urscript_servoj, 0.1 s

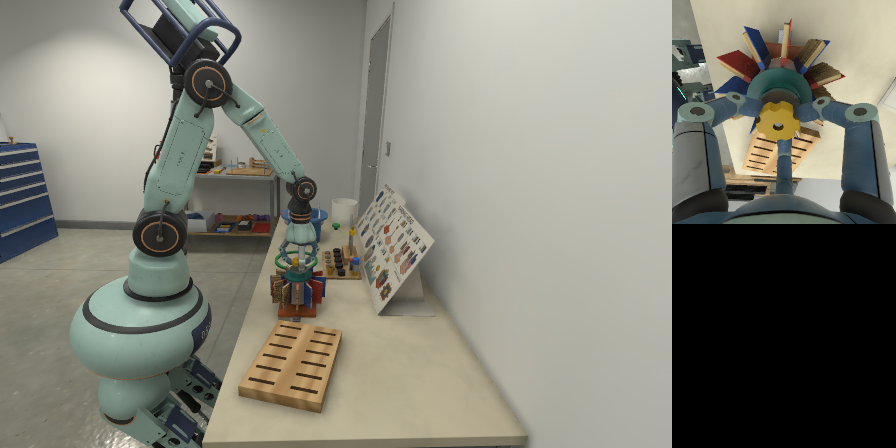R joints -19 7 129 -5 36 47, 318 114 151, 0 0 -100, 91 -40 0, 34, tips 0 -32 134, 19 11 131, -18 11 131. Torso joints 247. Base. Camera 352 -807 612, 7 94 -33, 100 -6 5
servoj([-0.3330, 0.1162, 2.2519, -0.0942, 0.6209, 0.8220])
rq_move(194)
set_thumb([0.000, -0.032, 0.134])
set_index([0.019, 0.011, 0.131])
set_middle([-0.018, 0.011, 0.131])
set_torso([0.247])
set_base([0.000, 0.000, 0.0000])

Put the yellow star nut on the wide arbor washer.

servoj([-0.3298, 0.1108, 2.2599, -0.0956, 0.6195, 1.3087])
rq_move(221)
set_thumb([0.000, -0.021, 0.128])
set_index([0.007, 0.002, 0.123])
set_middle([-0.007, 0.002, 0.122])
